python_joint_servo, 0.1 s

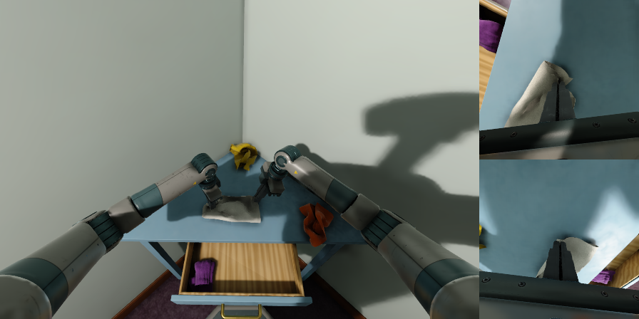R joints 37 23 -51 87 -122 84 -55, 577 -74 842, -5 34 -94, -99 -16 0, 2. L joints 37 21 -58 89 -138 94 -5, 561 116 814, -1 0 -100, 83 55 -1, 2. Torso joints 874. Base. Head 0 49. Camera 134 0 1597, 66 0 -75, 0 -100 0
right.servo_j([0.649, 0.396, -0.895, 1.514, -2.132, 1.460, -0.958])
right.gripper.move(0.002)
left.servo_j([0.652, 0.369, -1.004, 1.557, -2.407, 1.645, -0.081])
left.gripper.move(0.002)
torso.move(0.874)
base.move(0.000, 0.000, 0.000)
head.move(0.000, 0.848)

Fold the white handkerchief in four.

right.gripper.move(0.004)
left.servo_j([0.651, 0.381, -1.004, 1.580, -2.405, 1.640, -0.090])
